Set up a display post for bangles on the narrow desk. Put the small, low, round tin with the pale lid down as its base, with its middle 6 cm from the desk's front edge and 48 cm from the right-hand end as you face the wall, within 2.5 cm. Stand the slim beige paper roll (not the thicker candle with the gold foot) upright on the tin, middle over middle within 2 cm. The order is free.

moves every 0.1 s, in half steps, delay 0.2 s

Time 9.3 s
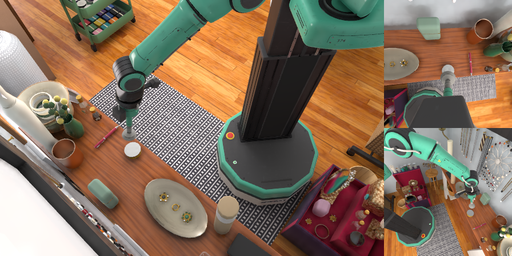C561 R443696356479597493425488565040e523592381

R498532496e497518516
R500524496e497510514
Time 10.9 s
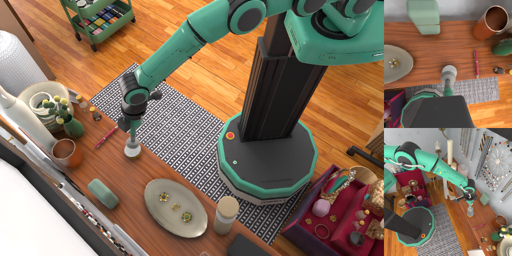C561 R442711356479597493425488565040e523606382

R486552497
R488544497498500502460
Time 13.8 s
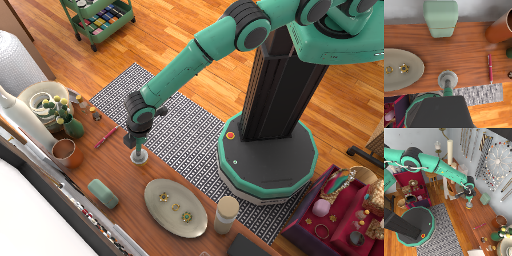C561 R448716344480598492425490565000e525616375

R492538490
R490528492500500498530
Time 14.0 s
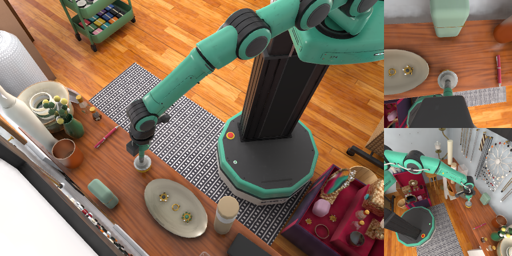C561 R449719341481598492425491565000e526621374

R490518494
hold
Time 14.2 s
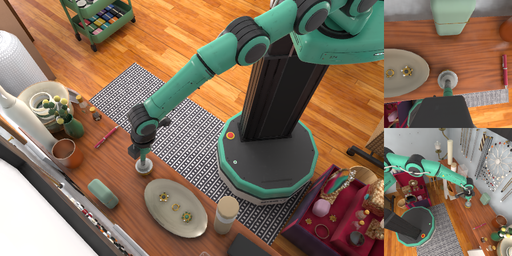C561 R450723340482598492425492566000e526625374

hold
hold
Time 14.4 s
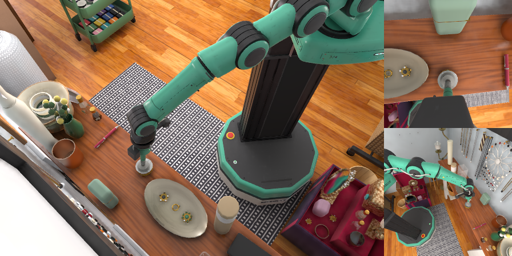C561 R450725340483598492425493566040e526628374

hold
R498502498
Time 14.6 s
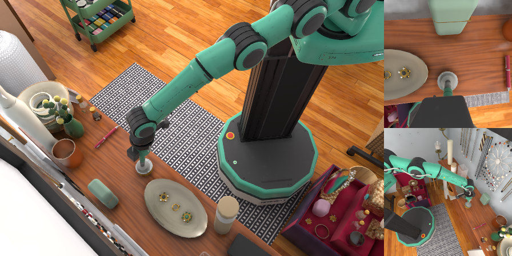C561 R449726340483598492425493565040e526628374

R498498496
R498488496e492458510
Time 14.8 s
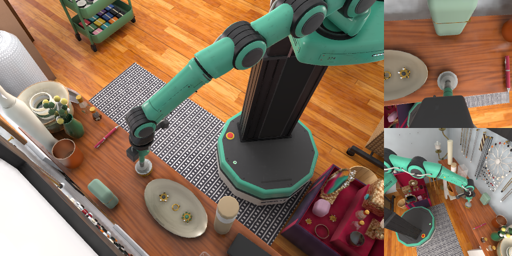C561 R449725340483598492425493565040e526627374

R496476496e492444510
R496474496e492448510
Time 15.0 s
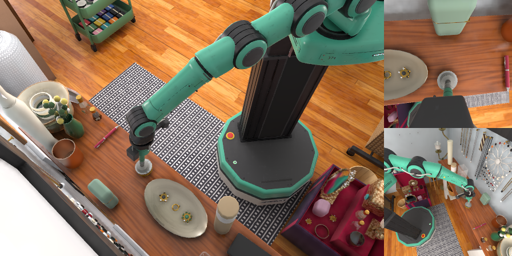C561 R449725340483598492425493566040e526626374

R498480496e495460512
R498482494e497464512
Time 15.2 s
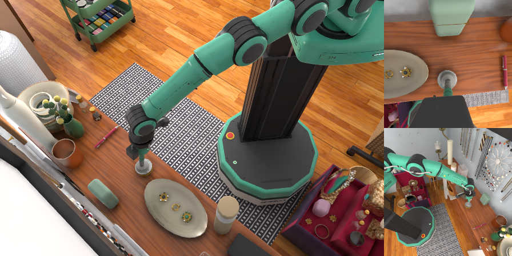C561 R449722340483598492425493565040e526622374

R498482494e497462512
R498484496e495464512
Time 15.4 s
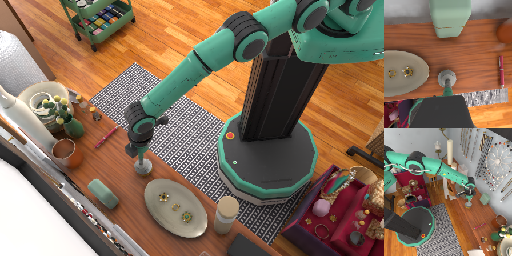C561 R449720340483598492425493565040e526620374

R498488496e495468512
R498490496e495470512
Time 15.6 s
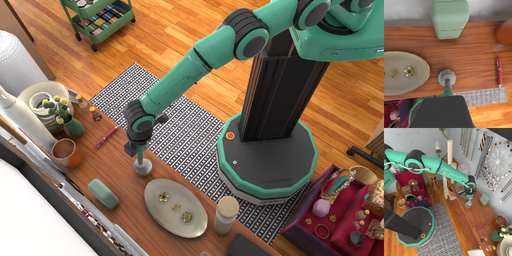C561 R449718340483598492425493565040e526618374

R498490496e495468512
Re495474512
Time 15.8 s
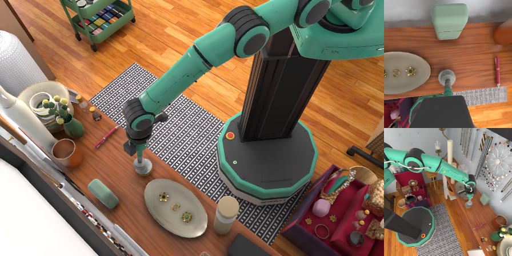C561 R449716340483598492425493565040e526616374

R498498496e497476512
R498494496e497474512
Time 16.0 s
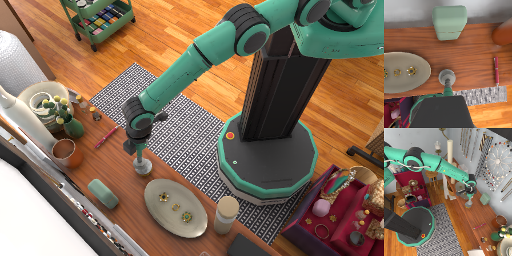C561 R449715340483598492425493565040e526615374

R498490496e497470512
R498486496e495466512
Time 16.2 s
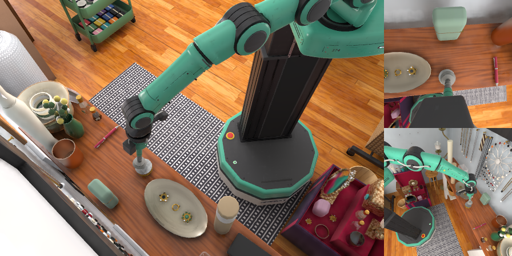C561 R449714340483598492425493565040e526614374

R500492498500500500500e495468512
R498482496e495460512
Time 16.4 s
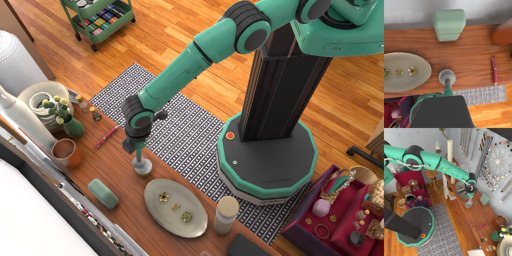C561 R449713340483598492425492565040e526613374

R498478496e495456512
R498476496e495456512
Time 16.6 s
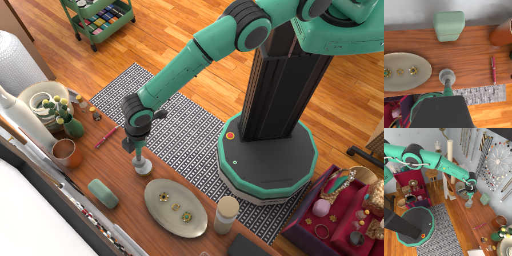C561 R449711340483598492425493565040e526611374

R498474496e495454512
R498478496e495458512
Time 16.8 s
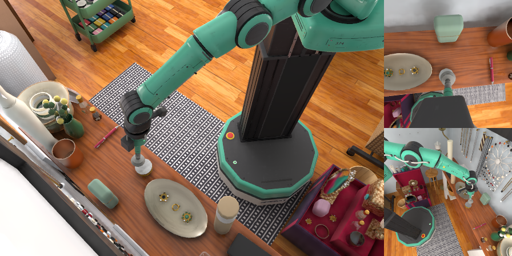C561 R448709340483598491425492566040e526608374

R498478496e495458512
R498480496e495458512
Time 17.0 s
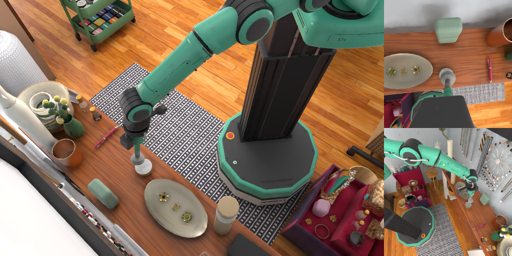C561 R449705340483598491425493566040e526605374

R498482496e495460512
R500478496e495456512
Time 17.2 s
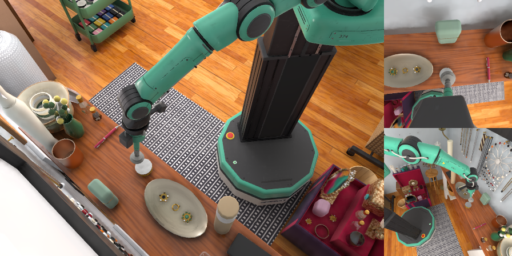C561 R449703340483598491425493565040e526603374

R498472496e495452512
R496470496e495450512
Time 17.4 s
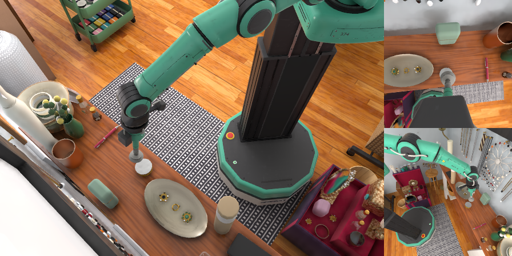C561 R449701340483598491425492565040e526601374

R498480496e495458512
R498482494e495462512
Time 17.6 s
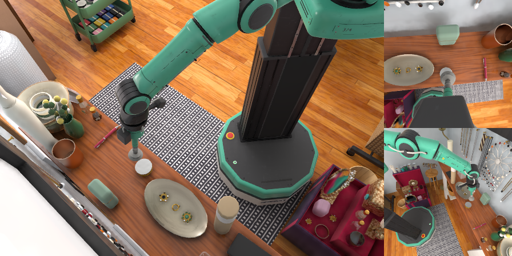C561 R449697340483598491425492565040e526597374

R500484496e495464512
R498478496e495458512
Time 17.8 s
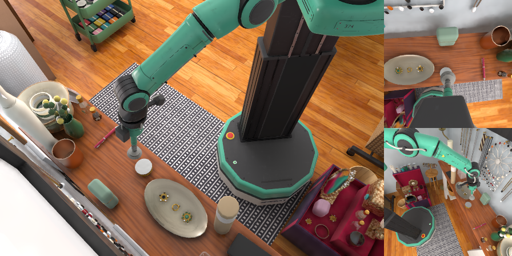C561 R449695340483598491425492565040e526595374

R498478496e495456512
R498478496e495456512
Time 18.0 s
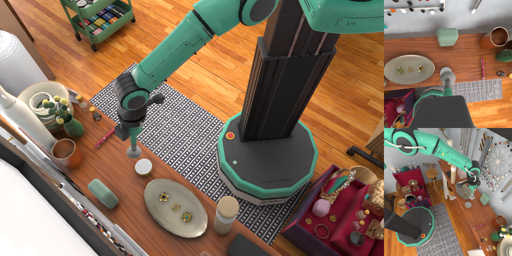C561 R449692340483598491425493565040e526593374

R498476496e495454512
R496476496e495456512
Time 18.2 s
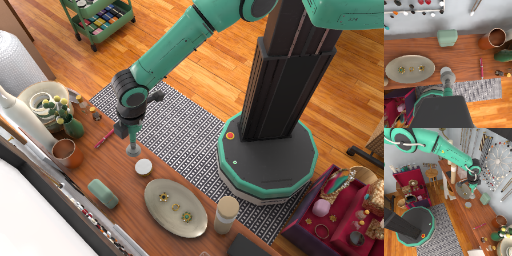C561 R449690340483598491425493565040e526590374

R498484496e495462512
R498486496e495464512
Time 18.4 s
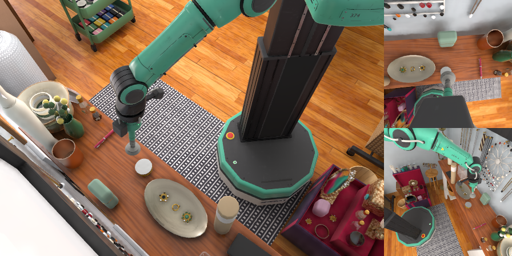C561 R449687340483598491425492565040e526587374

R498486494e495464512
R498490494e495470512
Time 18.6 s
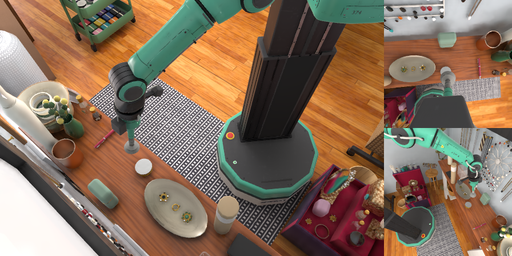C561 R449685340483598491425492565040e526585374

R498492496e495470514
R498492496e495470514
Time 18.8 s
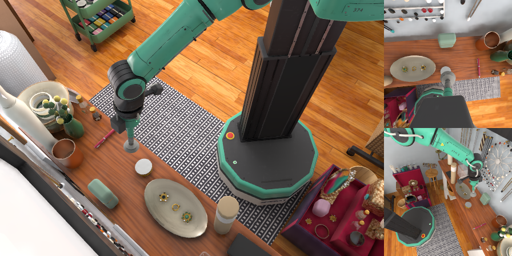C561 R449683340483598491425492566040e526583374

R498492496e495470514
Re495476514
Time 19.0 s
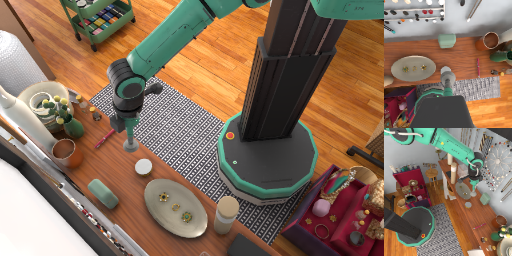C561 R449682340483598491425492565040e526582374

Re495482514
Re495484514
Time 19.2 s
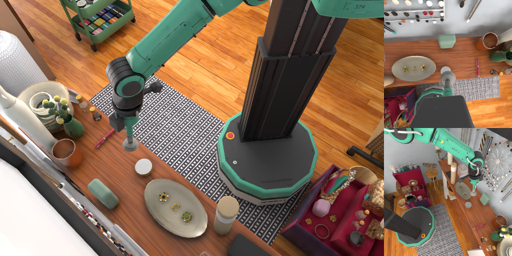C561 R449681340483598491425493566040e526581374

hold
hold
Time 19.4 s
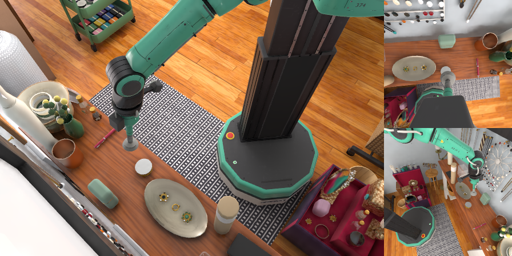C561 R449680340483598491425493566040e526581374

R511490487
R527472479498498498500
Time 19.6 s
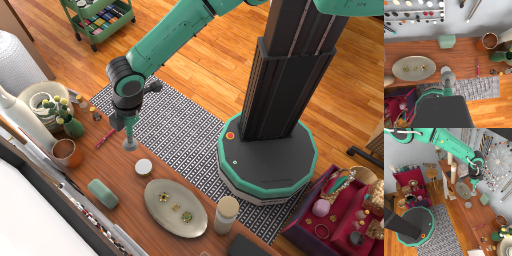C561 R449680340483598491425493565040e526581374

R542450466
R558440457498500498500
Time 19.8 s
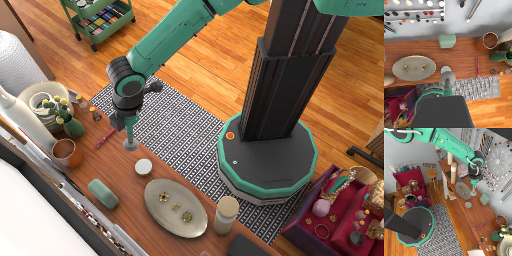C561 R450680340483598491425493565040e526579373

R568432449498500498500
R572434447498500496500
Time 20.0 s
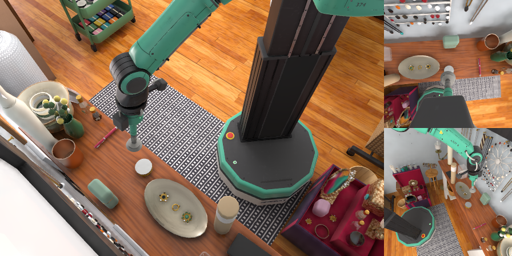C561 R454675337483598490424494565040e527570372

R575442444
R581452440500500496500
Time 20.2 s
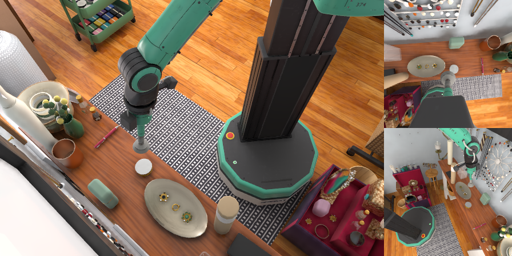C561 R461667331483598489424494565040e531559369

R585464438498498496500
R587472436498498496500
